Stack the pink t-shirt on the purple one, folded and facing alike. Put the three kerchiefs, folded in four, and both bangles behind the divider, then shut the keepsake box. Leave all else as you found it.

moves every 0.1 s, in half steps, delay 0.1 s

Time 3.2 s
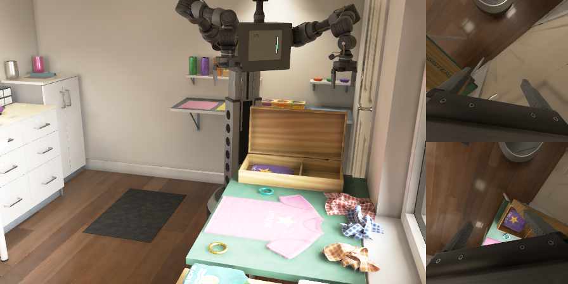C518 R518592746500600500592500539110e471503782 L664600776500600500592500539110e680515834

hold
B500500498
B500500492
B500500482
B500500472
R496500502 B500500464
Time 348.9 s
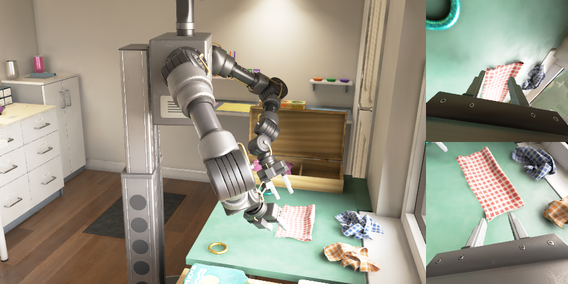C518 R555677562557572539577470443062e510596478 L571677622543582463580446474063e567591706

R505482489516526522500e515472490 L506486487508514503527
R505482489515528524500 L506484487510516503500
R505482489515526524500 L506484487510516503500
R503482488518526522500 L506484487510516503500
R506482487518528522500 L504484486510516503500
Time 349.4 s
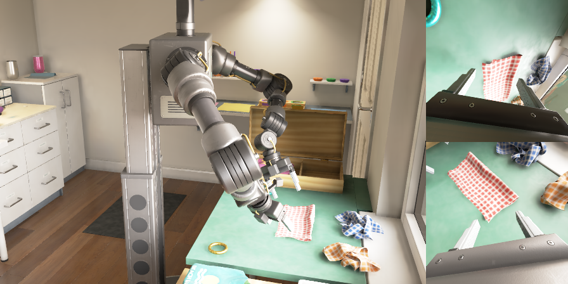C518 R556673559552577537567491426079e512590476 L572674619537586464578450461090e570587701

R505482489517528524500 L504484484510516503500
R505482489517528524500 L506484487509516505500
R505482489517528524500 L508484487509516505500
R503482488515528524500 L506484487510516503500
R503480490515528524500 L504484486510516503500e514468467
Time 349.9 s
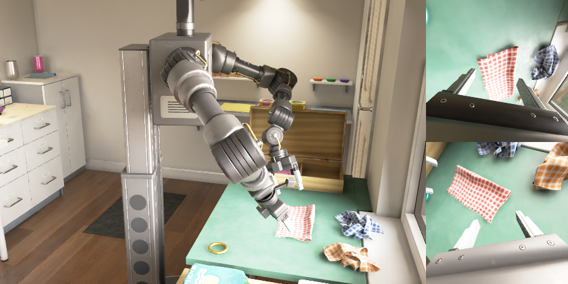C518 R558668556544582538543518411079e515581473 L573669616528590467572457445090e574579693

R503482490518528522500 L504486486510518503500
R505484489518528522500 L504488484510518503500
R505486489516528522500 L504490482510518503500
R507486489513528524500 L504492482508520501500
R505488489513530524500 L502494482508522501500
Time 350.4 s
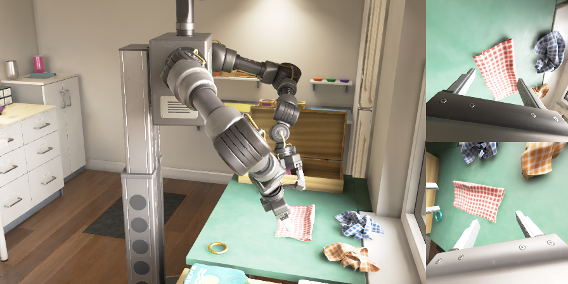C518 R559665553538584539518535408079e515576471 L574666612522593470564464432090e576574687

R505490489514530522500e510476497 L502496480508524501500
R505490489514530522500e508478497 L503496478508524501500
R505490489514530522500 L504496480508524501500
R505490489513530524500 L504496480508522501500
R505490489514530522500 L504496480508522501500
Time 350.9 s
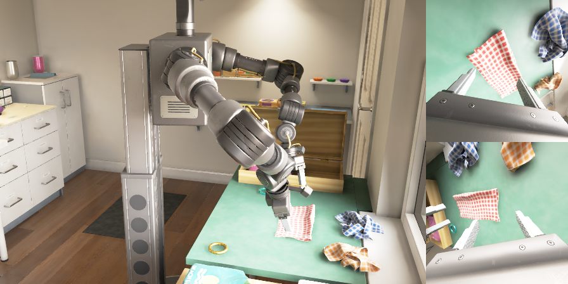C518 R560662550532586540486546412079e517572471 L575665607515595473549469418090e577570679

R505490489514530522500 L502496480506522501500
R503490488514530522500 L502496480506524501500
R505488489514530522500 L502496480508524501500
R505490489513530524500 L504496480508522501500
R505490489511530523500 L502496480508522501500
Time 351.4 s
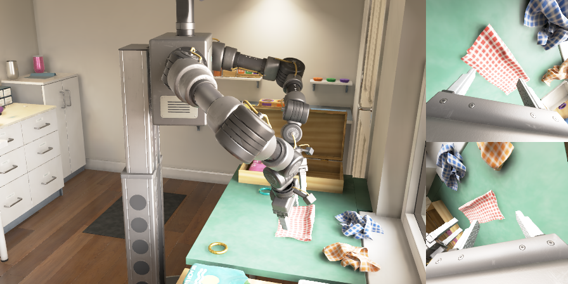C518 R561659547526587543454550426079e517569470 L576665602509597477531475408090e577567672

R505490489512530521500 L502496482508522501500
R505490491512530521500 L502496484506522501500e496484465
R505492493512532521500 L504498486506520501500
R505494495510532521500 L503498488504518500500
R505494495508532521500 L501500490504518500500
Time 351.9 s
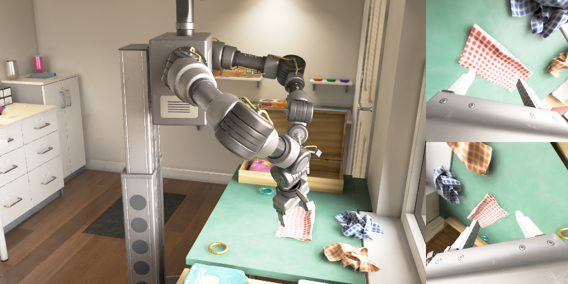C518 R563657544520587546425544450079e516567469 L577664597504598482512481402090e576563662

R504494496508532521500 L501500490504518500500
R502494496508532521500 L499500490506518501500
R502494496508532521500 L501500490506516501500
R505494495508532521500 L501498488504518500500
R505496495508532521500 L501498490504518500500
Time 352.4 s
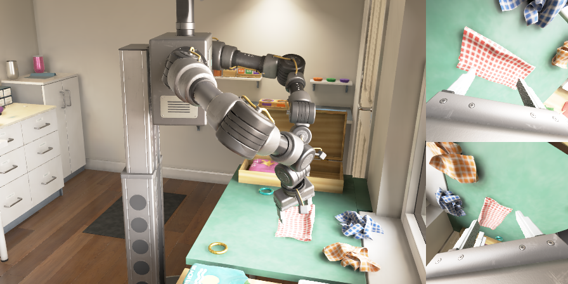C518 R564656543517587546408530477079e517566469 L577664594501599486496486401090e575561656

R504494496508532521500e508494503 L503500490504518500500
R504494496506532521500 L501500490504516500500
R504494496508532521500 L501500490504516500500
R502494496508532521500 L501500490504516500500
R502496496506528519500 L501500492504516500500e492504481
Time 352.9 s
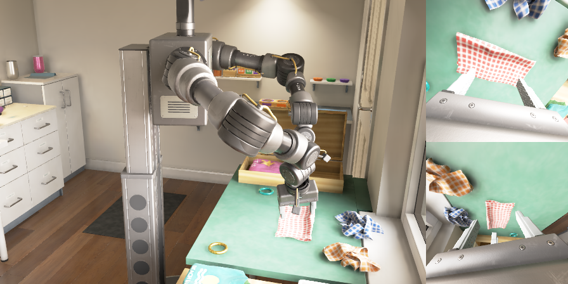C518 R565654542515587547401515503079e517565469 L578664592499599489483489402090e573560651

R502496496504522515500 L501500492504514500500e493512489
R502498498503514510500 Le497510494
R502498500503508506500 L500500498502504500500
hold
hold
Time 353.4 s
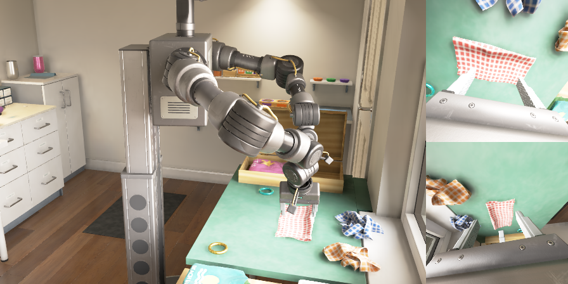C518 R566654542512587548402504519079e518565469 L578664591497600492474491404090e572562648

hold
L500504502500500500472
R500500500 L498510502500500498500
L496524502503500494500e493524491
L494538499505500491500e486542484
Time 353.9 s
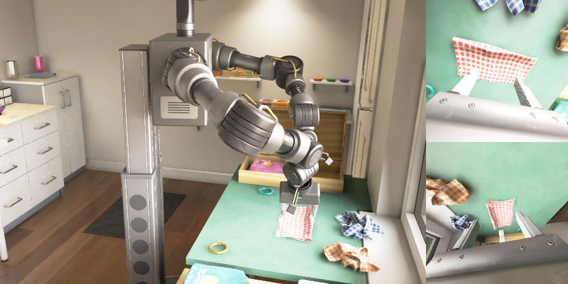C518 R565654542512587548402504518079e518565469 L578665591498600492474492404072e572562648

L492552499507498489500e480556484
L492556501507500489500e478562485
L494552501507500493500e476558485
L496546502503500494500e481552494
L498540502e484542498
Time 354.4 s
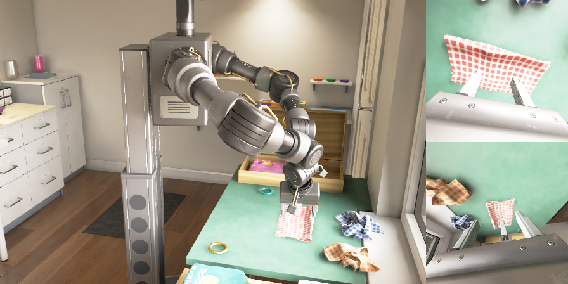C518 R566654542513587548402504518079e518565469 L576678591506600498474499403062e567575644

L498532502e488534501
L500518500500500500500e490522499
L498510500e494516501
L500504500e498508502
hold
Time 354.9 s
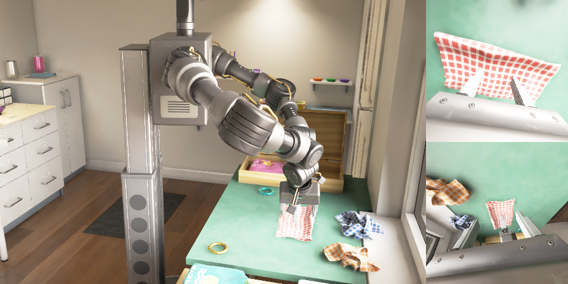C518 R565654542513587548402504518079e518565469 L576684591507600498474500403062e564583644

hold
hold
L500502500
L500506500
L498512500
L498516500
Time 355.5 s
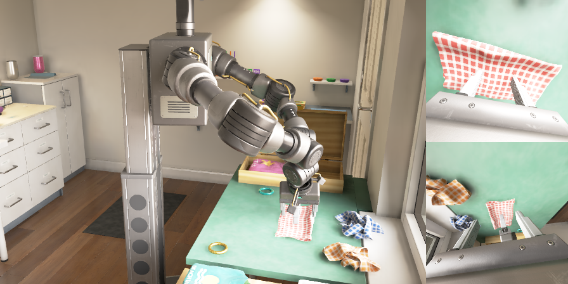C518 R565654542513587548402504518079e518565469 L576685591507600498475500403062e563584644

L500514500
L502510502
hold
hold
hold
L500504502502500500497
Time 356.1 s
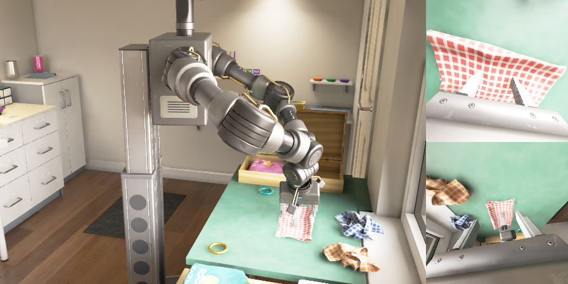C518 R565654542513587548402504518079e518565469 L576687591507600498474500403062e562585643

hold
hold
L500502502500500500497
hold
L500504502500500500497
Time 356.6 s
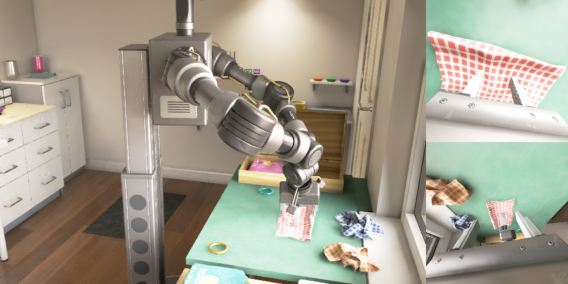C518 R565654542513587548402504518079e518565469 L576687591507600498474500403057e562585643

hold
L500502502500500500497
hold
L500504502500500500497
hold
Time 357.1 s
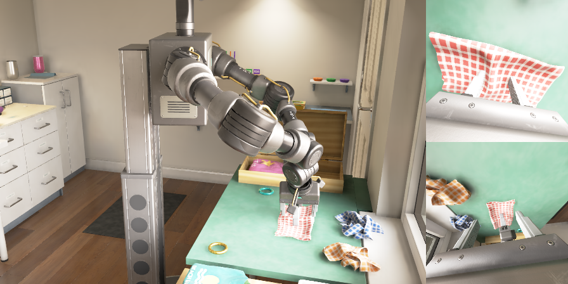C518 R565654542513587548402504518079e518565469 L576687591507600498474500403051e562585643

L500502500500500500497
hold
R500500500 L500504500500500500497
hold
L500502502500500500497
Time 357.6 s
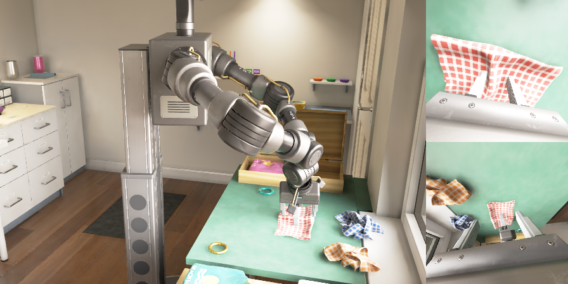C518 R565654542513587548402504518079e518565469 L576687591507600498474500403043e562585643

hold
L500504502500500500497
hold
L500502502500500500497
hold
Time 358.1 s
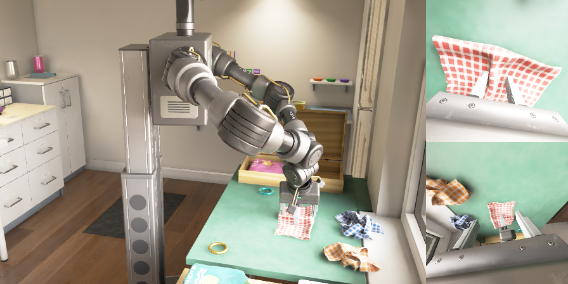C518 R565654542513587548402504518079e518565469 L576687591507600498474500403038e562585643

L500504500500500500497
hold
L500502500500500500497
hold
L500502502500500500497
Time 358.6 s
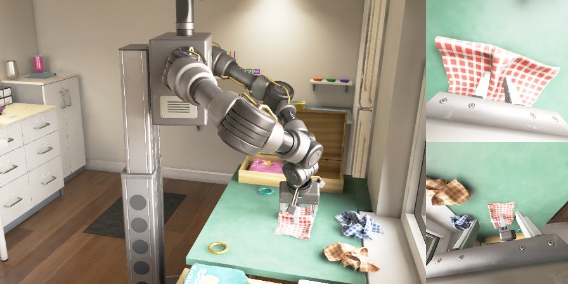C518 R565654542513587548402504518079e517565469 L576687591507600498474500403030e562585643

hold
L500502502500500500497
hold
L500502500500500500497
hold
